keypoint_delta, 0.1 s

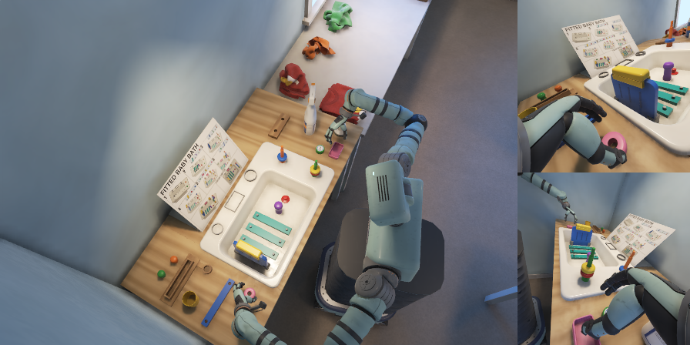R 253 1388 890, 12 90 -42, -96 0 -27, 56, tips 13 5 105, 18 73 105, 4 73 106. L -155 1461 239, 33 88 34, 72 0 -70, 59, tips 13 -3 104, 18 -75 105, 4 -76 105. Base. Camera 1597, -7 88 47, 100 8 0

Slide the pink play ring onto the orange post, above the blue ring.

R500500500505500501496500499t500500500i500500500 L500520500498501503504501496t500495500i500504500m500503500 B500500500
